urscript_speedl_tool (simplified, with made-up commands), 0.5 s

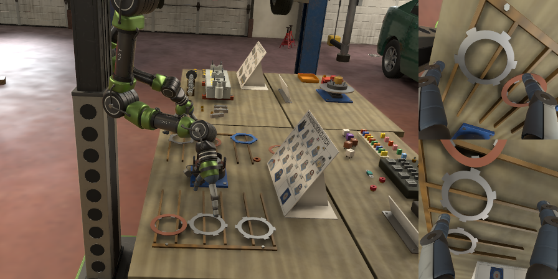R 33 758 1231, 0 100 0, -36 0 93, 126, tips 0 -78 144, 12 88 140, -12 104 128. L -82 773 1882, 0 100 0, 90 0 44, 126, tips 0 71 146, 12 -81 143, -12 -104 128. Base. Camera 1650, 2 40 92, 100 -5 0

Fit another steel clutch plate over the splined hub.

right: speedl(in_tool([0.000, 0.000, 0.000, 0.00, 0.00, 0.00]), a=5)
right: rq_move(0)
right: set_thumb([0.000, 0.000, 0.000])
right: set_index([0.000, 0.000, 0.000])
right: set_middle([0.000, 0.000, 0.000])
left: speedl(in_tool([0.000, 0.002, 0.000, 0.00, 0.00, 0.00]), a=5)
left: rq_move(0)
left: set_thumb([0.000, 0.000, 0.000])
left: set_index([0.000, 0.000, 0.000])
left: set_middle([0.000, 0.000, 0.000])
set_base([0.000, 0.000, 0.000])
